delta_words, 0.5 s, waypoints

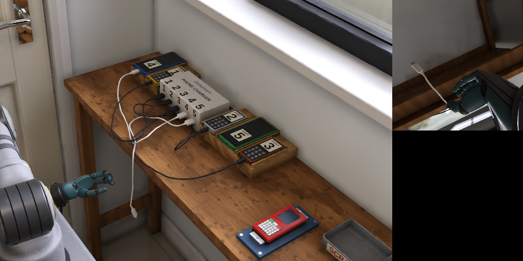R -183 990 1068, 85 -38 -37, 38 -6 92, 20, tips 13 23 104, 18 56 105, 4 56 105. Base. Camera 1689, 3 60 80, 100 -5 0

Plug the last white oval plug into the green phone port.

R down 96 close 1t500500500i500500500m500500500 B500500500
